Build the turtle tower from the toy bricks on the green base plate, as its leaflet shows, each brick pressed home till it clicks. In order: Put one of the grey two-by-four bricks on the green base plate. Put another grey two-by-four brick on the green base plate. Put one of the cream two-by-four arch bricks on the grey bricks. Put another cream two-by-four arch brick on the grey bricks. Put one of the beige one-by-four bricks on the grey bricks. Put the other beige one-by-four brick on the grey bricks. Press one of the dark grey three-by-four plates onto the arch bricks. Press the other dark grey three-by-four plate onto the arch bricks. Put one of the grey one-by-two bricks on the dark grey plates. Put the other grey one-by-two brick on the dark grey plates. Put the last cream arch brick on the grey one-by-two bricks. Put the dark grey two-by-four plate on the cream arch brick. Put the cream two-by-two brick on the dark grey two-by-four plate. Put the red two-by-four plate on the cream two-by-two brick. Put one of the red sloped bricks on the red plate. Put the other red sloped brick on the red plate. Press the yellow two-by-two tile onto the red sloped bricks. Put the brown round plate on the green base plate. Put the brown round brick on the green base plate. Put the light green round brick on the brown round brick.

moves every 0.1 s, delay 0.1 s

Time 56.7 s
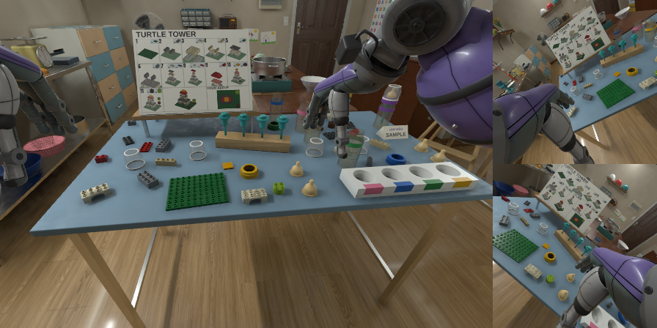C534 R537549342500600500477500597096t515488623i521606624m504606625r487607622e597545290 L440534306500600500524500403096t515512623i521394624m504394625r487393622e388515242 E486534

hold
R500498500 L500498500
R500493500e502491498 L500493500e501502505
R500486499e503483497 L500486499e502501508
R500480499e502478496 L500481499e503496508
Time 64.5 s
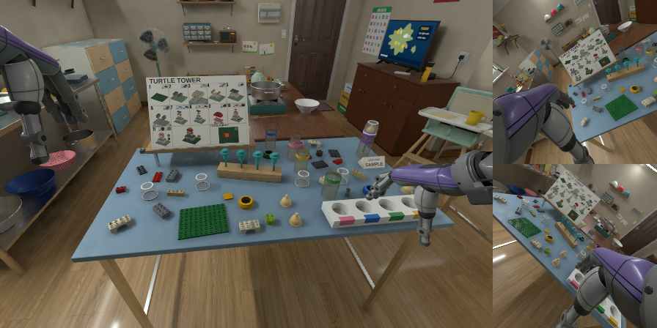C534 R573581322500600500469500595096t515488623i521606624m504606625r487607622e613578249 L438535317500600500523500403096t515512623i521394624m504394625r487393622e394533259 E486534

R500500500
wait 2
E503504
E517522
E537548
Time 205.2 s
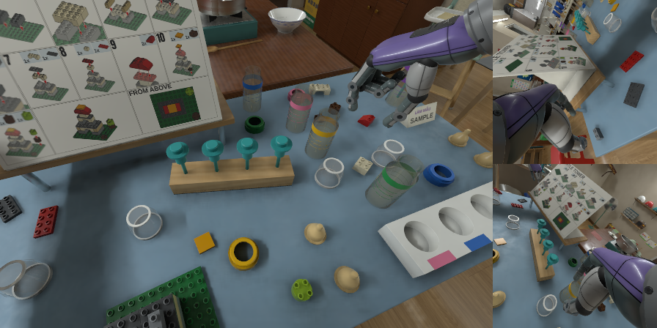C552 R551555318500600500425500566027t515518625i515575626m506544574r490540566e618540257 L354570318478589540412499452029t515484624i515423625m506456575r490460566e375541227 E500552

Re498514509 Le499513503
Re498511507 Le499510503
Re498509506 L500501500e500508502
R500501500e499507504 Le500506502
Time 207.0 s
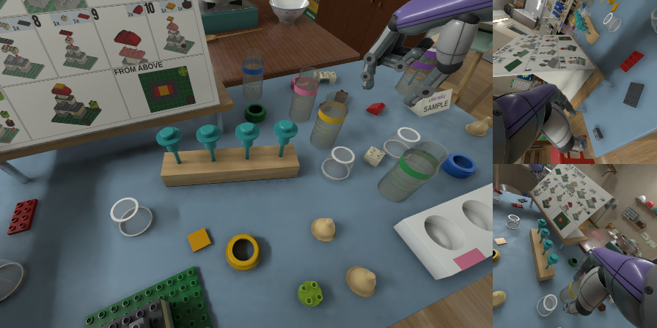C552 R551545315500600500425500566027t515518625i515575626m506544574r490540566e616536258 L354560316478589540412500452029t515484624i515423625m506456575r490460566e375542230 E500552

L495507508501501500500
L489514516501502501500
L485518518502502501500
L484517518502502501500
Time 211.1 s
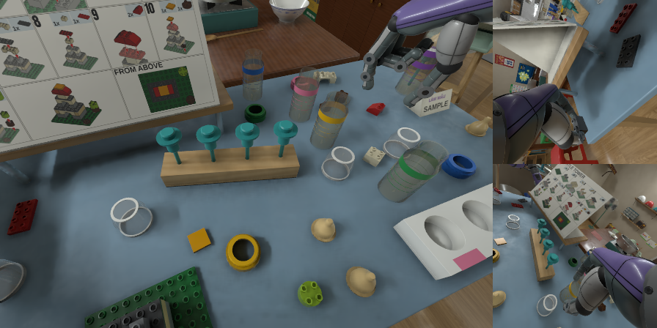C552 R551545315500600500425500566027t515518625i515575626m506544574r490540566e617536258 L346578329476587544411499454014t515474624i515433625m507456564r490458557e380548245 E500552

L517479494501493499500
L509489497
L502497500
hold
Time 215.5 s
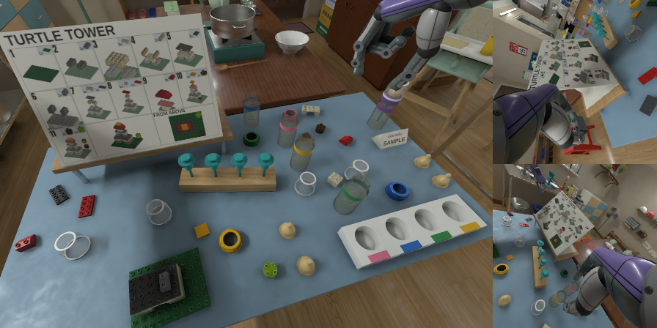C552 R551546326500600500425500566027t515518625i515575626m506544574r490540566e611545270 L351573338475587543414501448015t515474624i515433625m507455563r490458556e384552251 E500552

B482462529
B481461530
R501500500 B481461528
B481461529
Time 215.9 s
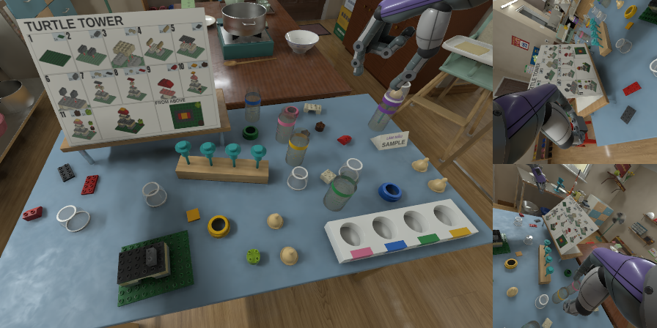C552 R551546326500600500425500566027t515518625i515575626m506544574r490540566e611545271 L351573338474587543414500448015t515474624i515433625m507455563r490458556e384552251 E500552

B481461529
B482463528
B483465526
B484467525
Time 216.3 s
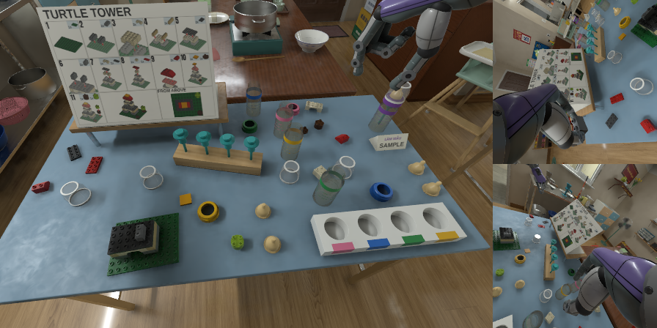C552 R551546326500600500425500566027t515518625i515575626m506544574r490540566e610545271 L351573338474586543414500448015t515474624i515433625m507455563r490458556e384552252 E500552

B485469523
B487473520
B489478517
L499501501499500500500 B491482514
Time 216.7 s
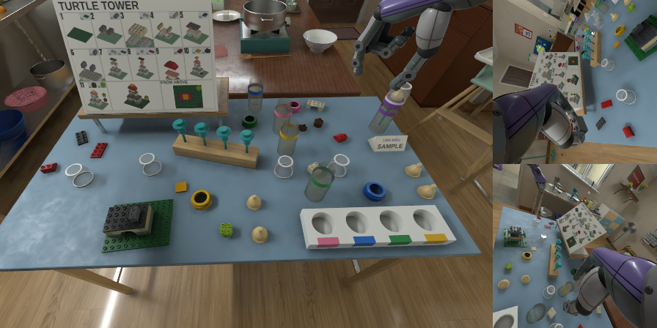C552 R551546326499600500425499566027t515518625i515575626m506544574r490540566e609545271 L351573338474586543414500448015t515474624i515433625m507455563r490458556e382552253 E500552

B492485511
B494490507
L500500500 B497495504
hold
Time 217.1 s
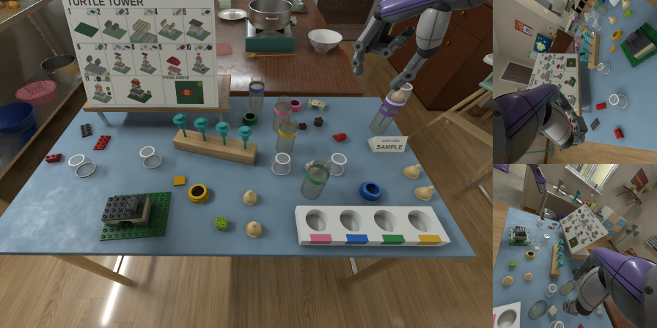C552 R551546326499600500425499566027t515518625i515575626m506544574r490540566e609545271 L351573338474587543414500448015t515474624i515433625m507455563r490458556e382552254 E500552

hold
hold
hold
hold
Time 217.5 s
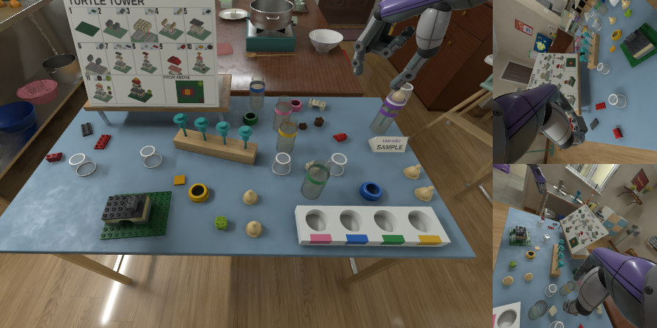C552 R551546326500600500425500566027t515518625i515575626m506544574r490540566e609545270 L351573338474587542414500448015t515474624i515433625m507455563r490458556e383552254 E500552

hold
hold
L512507496500494500500e500518485
L526514491500489500500e502534471
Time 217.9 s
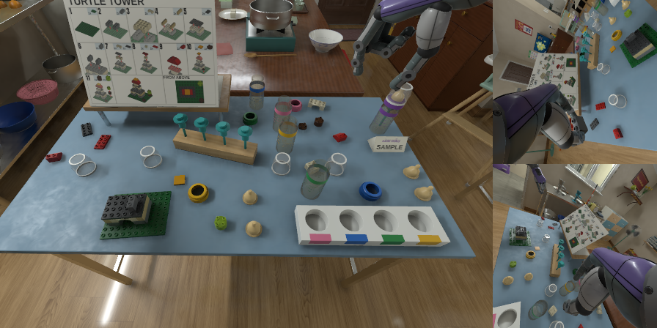C552 R551546326500600500425500566027t515518625i515575626m506544574r490540566e609545270 L354575337472587541417500444015t515474624i515433625m507455563r490458556e383554251 E500552

L539522486500484500500e508545463
L546525483500480499500e514547463
L551527482500477499500e519545465
L553528482500476499500e522540470
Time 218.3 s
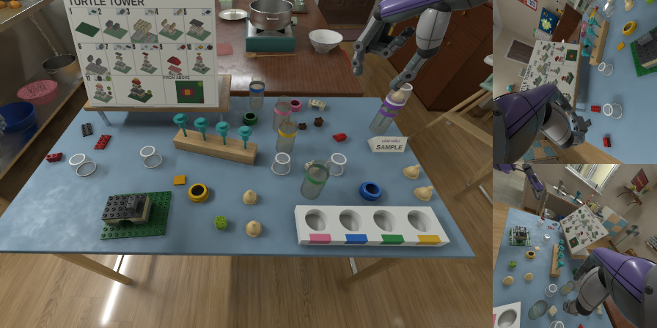C552 R551546326500600500425500566027t515518625i515575626m506544574r490540566e609545271 L370584331463587532434500424015t515474624i515433625m507455563r490458556e388573236 E500552

L554529481500476499500e526537476
L554529481500476499500e530536482
L554529481500476499500e534534488
L554529482500476499500e538532493
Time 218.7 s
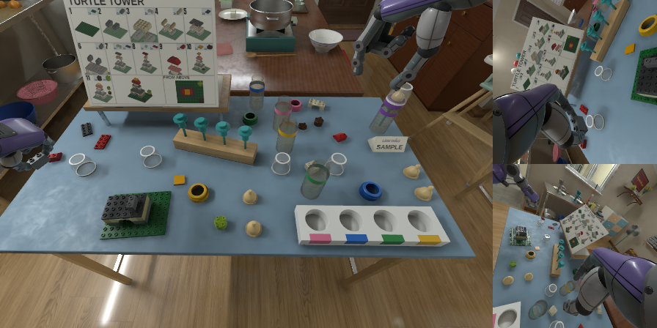C552 R551546326500600500425500566027t515518625i515575626m506544574r490540566e609545271 L392596322455587517465500406015t515474624i515433625m507455563r490458556e401589228 E500552

L554530482500476499500e542531496
L552529482500476499500e546529498
L543526485500479499500e542523499
L531523489500483500500
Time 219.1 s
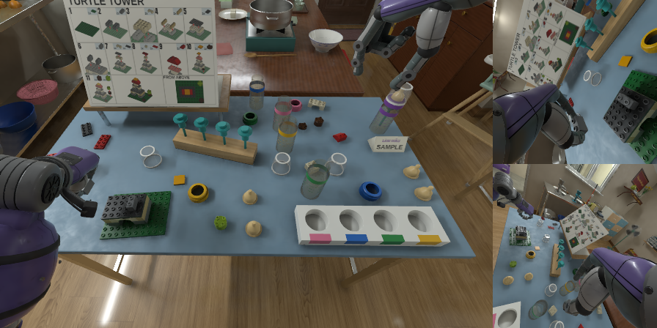C552 R551546326500600500425500566027t515518625i515575626m506544574r490540566e609545271 L415610313453588501501501400015t515474624i515433625m507455563r490458556e419601226 E500552

L517521494500489500500
L506517497
L501511499
hold
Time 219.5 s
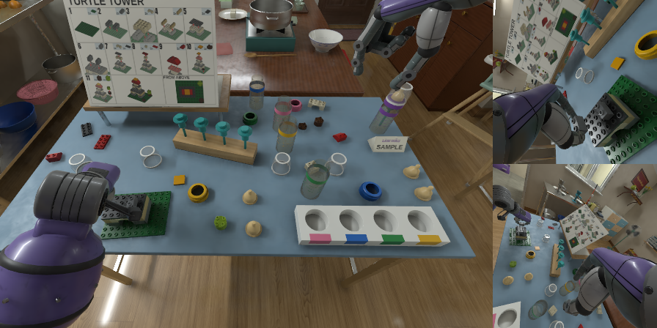C552 R551546326500600500425500566027t515518625i515575626m506544574r490540566e609545271 L418615312453588498508501400015t515474624i515433625m507455563r490458556e425603223 E500552

hold
hold
L500506501499501501500
L500511501499502502500
L500513501
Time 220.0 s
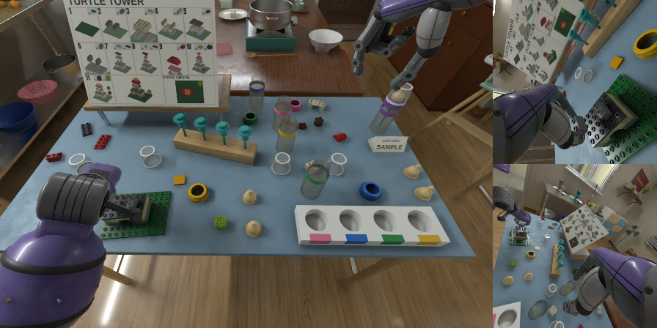C552 R551546326500600500425500566027t515518625i515575626m506544574r490540566e609545271 L418618312452588497506500400015t515474624i515433625m507455563r490458556e425603223 E500552

L500510500
L500508500
L500506500
hold
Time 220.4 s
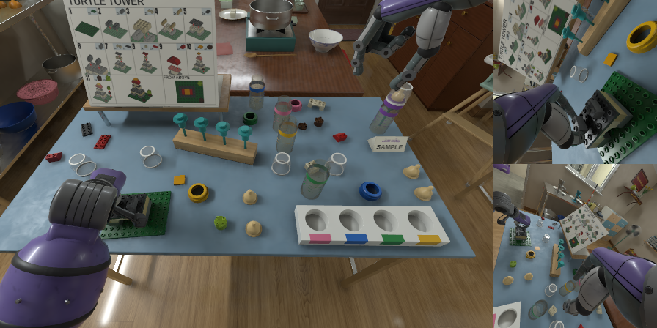C552 R551546326500600500425500566027t515518625i515575626m506544574r490540566e609545271 L418621312451587498506500400015t515474624i515433625m507455563r490458556e425603221 E500552

hold
L500501500
hold
hold
L500503500
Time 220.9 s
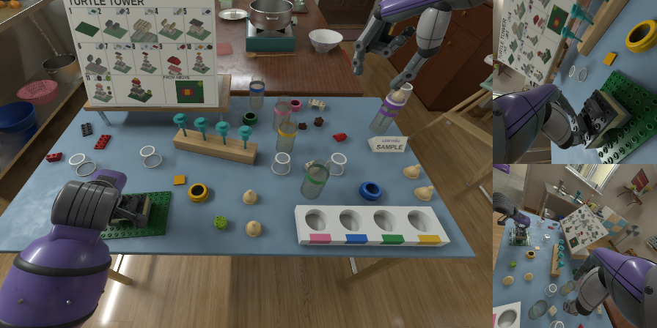C552 R551546326500600500425500566027t515518625i515575626m506544574r490540566e609545271 L418622312451587498506501400014t515474624i515433625m507455563r490458556e425603221 E500552

L499506500
L499507499
L499507499
hold
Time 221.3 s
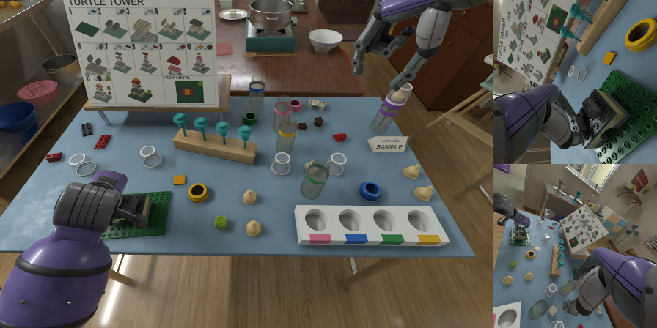C552 R551546326500600500425500566027t515518625i515575626m506544574r490540566e609545271 L418623312451587498506501400014t514474624i515433625m507455563r490458556e425603221 E500552

hold
L499504500
L500501500
hold
hold
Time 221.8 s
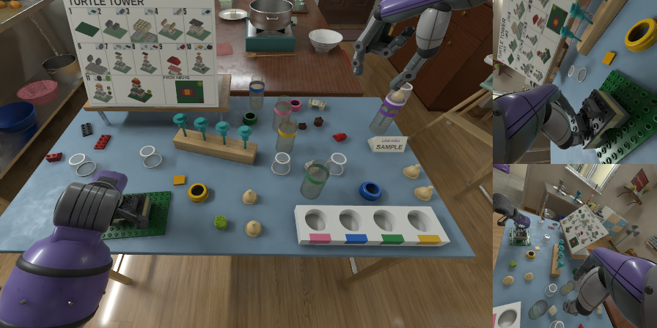C552 R551546326500600500425500566027t515518625i515575626m506544574r490540566e609545271 L418622312451587498506501400014t514474624i515433625m507455563r490458556e425603221 E500552

hold
R499495503500499500500t500498500i500502500 L500501500t502487497i502514496m500500499r500499499
R498490506t500492500i500508500 Lt501496499i501505499m500500499r500499500
R498487508500498500500t500487500i500513500 L500500500t500501500i500499500m500500501r500501500
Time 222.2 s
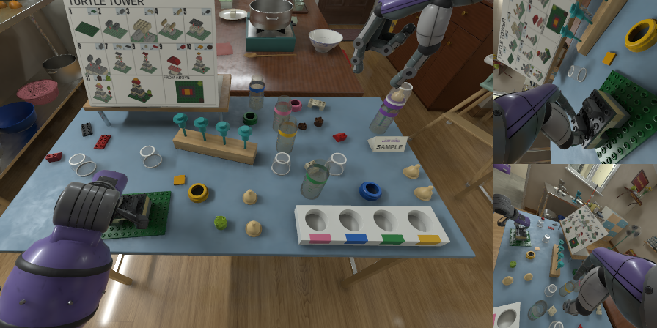C552 R551544327499600500424499565030t515516625i515578626m506544574r490540566e608544272 L418622312451587498506501400015t515474624i515432625m507455563r490457556e425603221 E500552

R498488508500498500500t500488500i500512500 L500498500t500501500m500500501r500501501
R498492506i500507500 L500490500t500502500i500498500
R499497502 L496481499500500499500t500502500i500498500
L480478493501496493500t500506500i500494500m500500501r500500501
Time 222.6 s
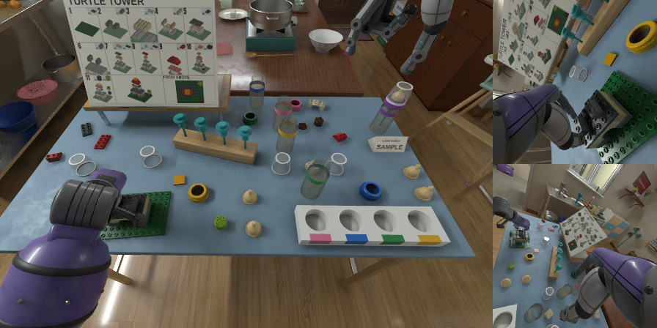C552 R550541329499600500423500564047t515504625i515589626m506544574r490540566e606542275 L418619312452588498506500400019t514476624i515430625m507455564r490458557e425603222 E500552

L462481486501492486500i500495500m500501505r500501505
L450484481502489481500m500500506r500501505
L445486478503488480500m500500506r500501506
L445488478504489480500m500500506r500501505
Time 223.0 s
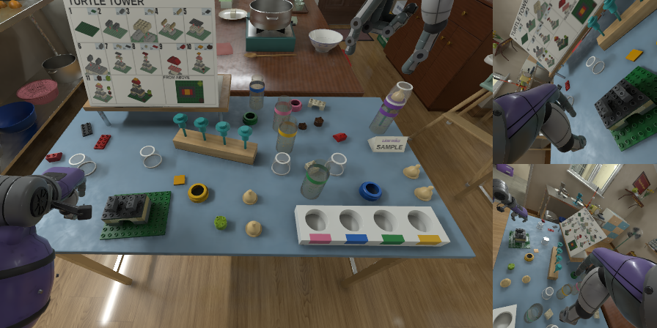C552 R550540329499600500423499564048t515504625i515589626m506544574r490540566e606542275 L400612305475597495520500402026t514481624i515425625m507456569r490459562e419600218 E500552

L446490478504489481500
L455492482504491485500
L467494487503493489500r500500501
L483496493502496494500m500500501
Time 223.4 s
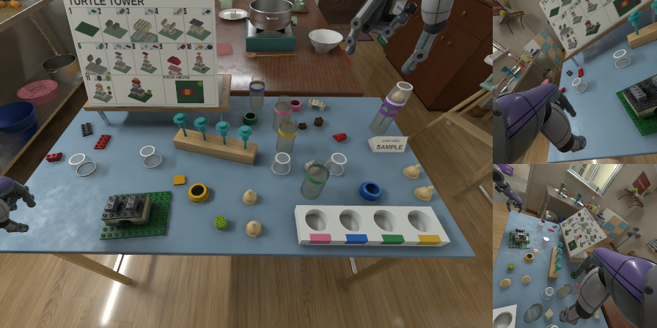C552 R550540329499600500423499564048t515504625i515589626m506544574r490540566e606542275 L381608297500600499533499406026t514482624i515425625m507456574r490460566e414598216 E500552

hold
L500500500
hold
hold
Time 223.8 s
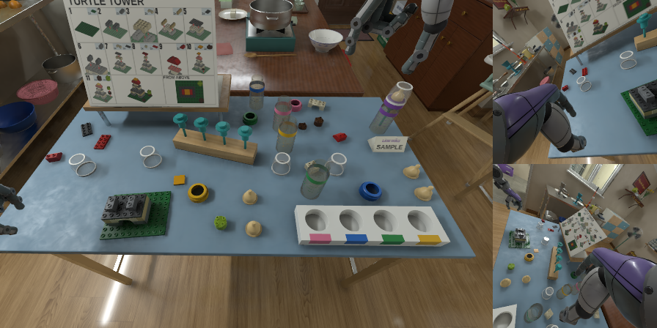C552 R550541329499600500423499564048t515504625i515589626m506544574r490540566e606542275 L381608297500600500533500406026t514482624i515425625m507456574r490460566e414597216 E500552

B506498500
L500500500 B516494500
B528489500
B538485500
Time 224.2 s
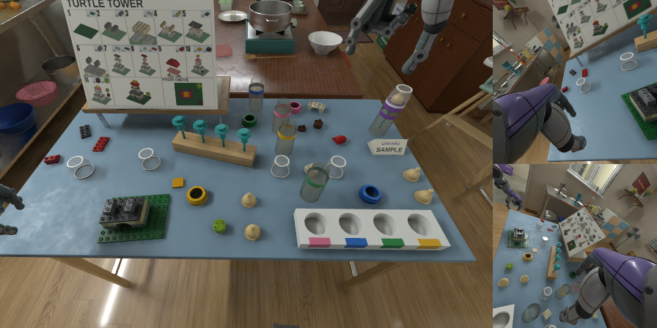C552 R550540329500600501423499564048t515504625i515589626m506544574r490540566e606542276 L381608297500600500533500406026t514482624i515425625m507456574r490460566e414598217 E500552

B547481500
B554479499
B560477499
B562476500
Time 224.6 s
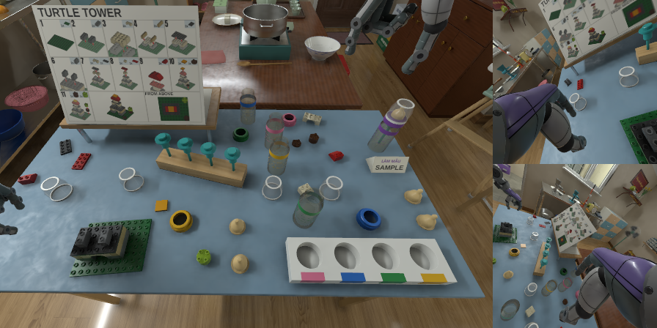C552 R550540329500600500423499564048t515504625i515589626m506544574r490540566e605542272 L381608297500600500533500406026t514482624i515425625m507456574r490460566e412597213 E500552

B563475500
B561475500
B558477499
B551480500
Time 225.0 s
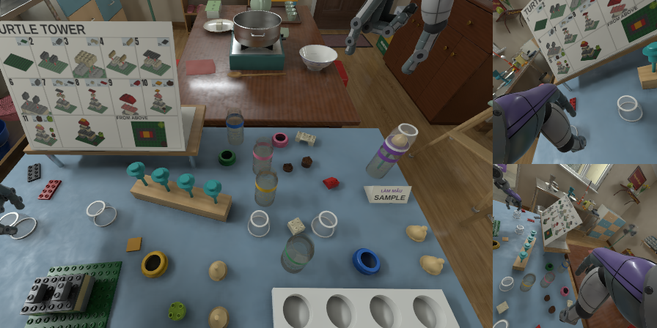C552 R550541329499600500423500564048t515504625i515589626m506544574r490540566e606542275 L381608297500600500533500406026t514482624i515425625m507456574r490460566e413597216 E500552

B543483500
B533487500
B522491499
B510496500
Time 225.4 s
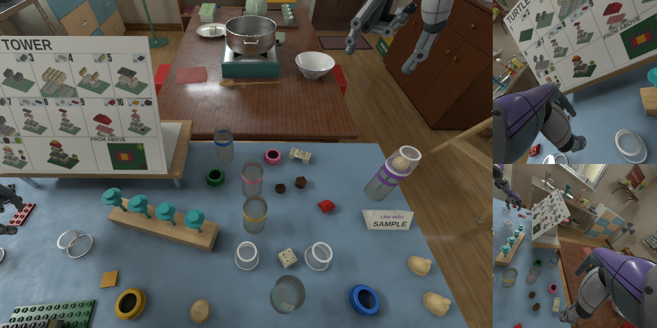C552 R550541329499600500423500564048t515504625i515589626m506544574r490540566e606542275 L381608297500600499533499406026t514482624i515425625m507456574r490460566e413597216 E500552

hold
hold
hold
hold
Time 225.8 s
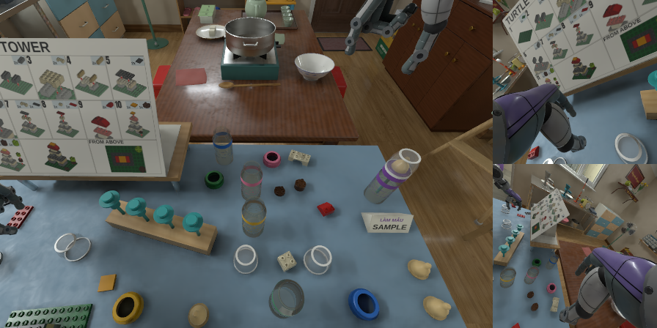C552 R550540329500600500423499564048t515504625i515589626m506544574r490540566e606542276 L381608297500600500533500406026t514482624i515425625m507456574r490460566e414598217 E500552

hold
hold
hold
R499513505500499500500t500497500i500503500
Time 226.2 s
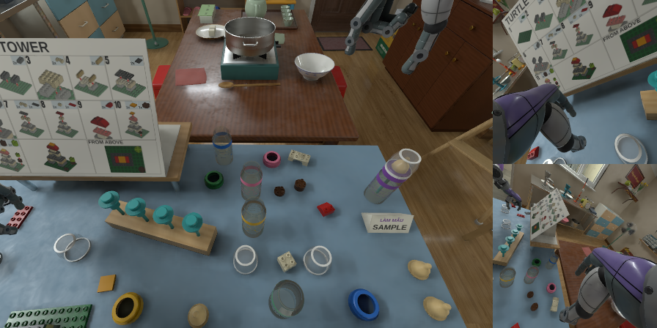C552 R550540329499600500423499564048t515504625i515589626m506544574r490540566e606542275 L381608297500600500533500406026t514482624i515425625m507456574r490460566e414597216 E500552

R498529511500497500500
R496544516500496500500
R495554519500495500500
R495559520500495500500
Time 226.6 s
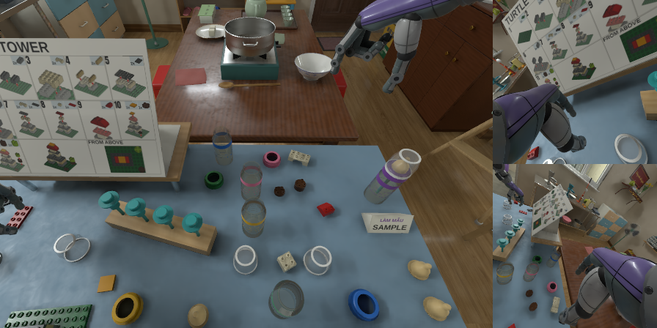C552 R548560337500600500419500559052t515501625i515592626m506544574r490540566e605550274 L381608297500600500533500406026t514482624i515425625m507456574r490460566e414597216 E500552

R496559521500495500500
R495559521501495500500
R495560521501495500500
R495558521501495500500
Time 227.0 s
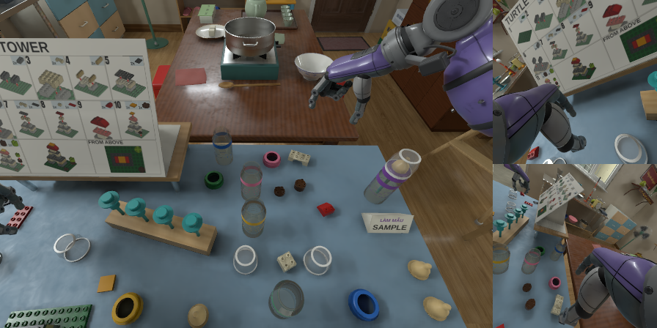C552 R547582344499600500415500553052t515501625i515592626m506544574r490540566e600561273 L381608297500600500533500406026t514482624i515425625m507456574r490460566e414597216 E500552

R495559521500495499500
R495559521500495499500
R495560521501495500500
R495554520501495500500
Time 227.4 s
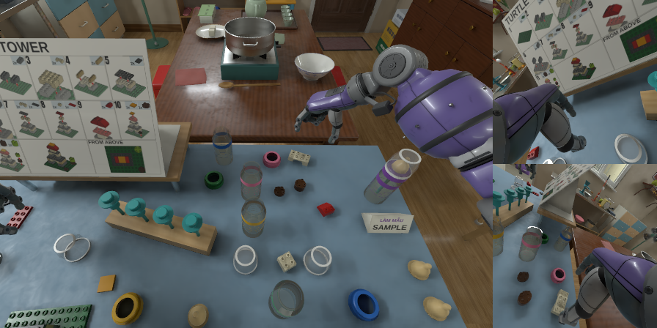C552 R545607353500600499412500547052t515501625i515592626m506544574r490540566e591569276 L381608297500600500533500406026t514482624i515425625m507456574r490460566e414597216 E500552

R496549518501496500500
R496537514501497500500
R497525509501498499500
R499512505
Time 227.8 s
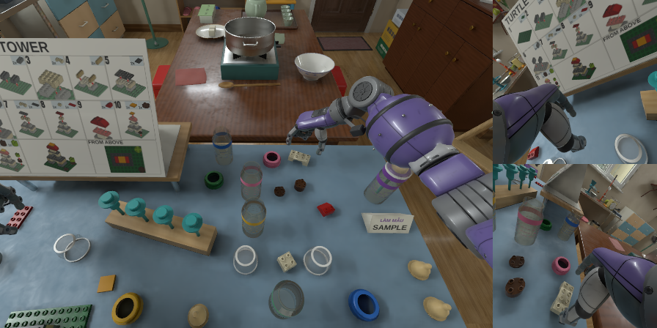C552 R543625359500600500409500542052t515501625i515592626m506544574r490540566e582572281 L381608297500600500533500406026t514482624i515425625m507456574r490460566e414597216 E500552

R500504502
hold
hold
R501506501
R502514502500499501500
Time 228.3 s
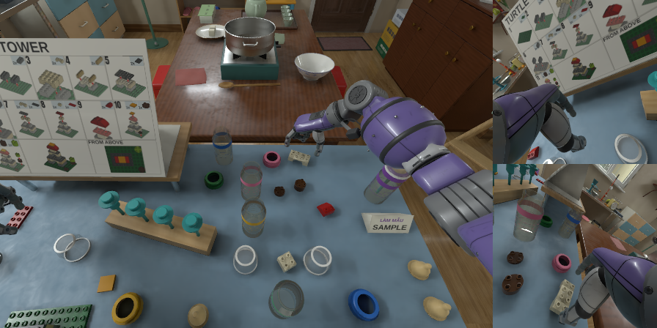C552 R543625360500600500409500542052t515501625i515592626m506544574r490540566e581572281 L381608297500600500533500406026t514482624i515425625m507456574r490460566e414597216 E500552

R501518501
R500516501t500502500i500499500
R500513500t500504500i500496500
R500510500t500504500
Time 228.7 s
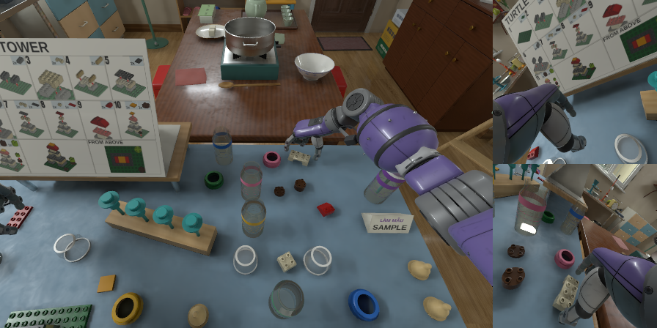C552 R544632360499600500409499541051t515502625i515592626m506544574r490540566e578573282 L381608297500600500533500406026t514482624i515425625m507456574r490460566e414597216 E500552

R500506500t500504500i500496500
Rt500504500i500496500
Rt500504500i500496500
R500500500t500504500i500496500
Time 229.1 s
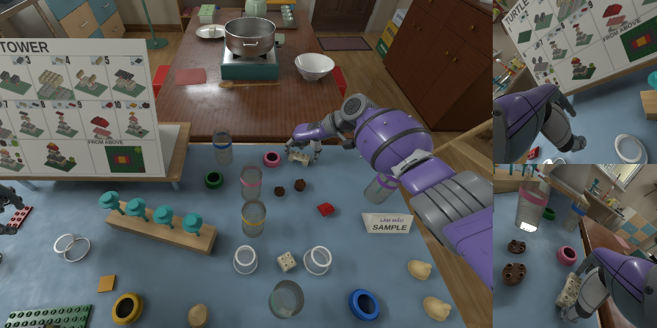C552 R544634360499600500409499541042t515508625i515586626m506544574r490540566e577574282 L381608297500600500533500406026t514482624i515425625m507456574r490460566e414597216 E500552

R500498500t500504500i500496500
R500495500t500499500i501500500
R500491500t501507500i501493500m500500499r500500499
R500487500t501514499i501486499m500500497r500500497
